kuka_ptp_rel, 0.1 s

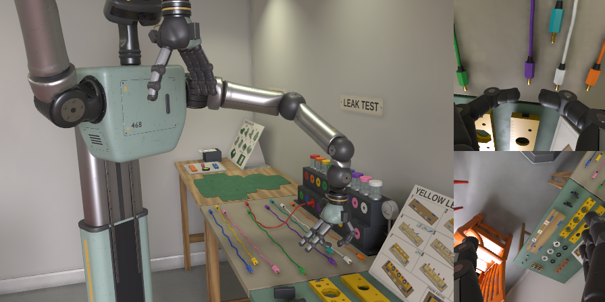R joints 160 22 -130 101 -77 60 62, 456 -164 586, 0 0 -100, 0 100 0, 126, tips 0 -75 145, 23 74 147, 0 74 147, -23 74 147. L joints 75 51 -101 78 -66 -1 -7, 534 375 59, -3 -5 -100, 56 83 -6, 20, tips 0 20 129, 23 -103 129, 0 -18 130, -23 -103 129. Torso joints 842. Base. Camera 1112 -753 628, -66 73 -20, 75 66 -4

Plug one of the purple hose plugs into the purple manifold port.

R: PTP_REL {A1 -0.03, A2 -0.05, A3 -0.01, A4 -0.06, A5 0.01, A6 0.01, A7 -0.02}
L: PTP_REL {A1 0.01, A2 -0.14, A3 -0.05, A4 -0.29, A5 -0.10, A6 0.20, A7 -0.20}
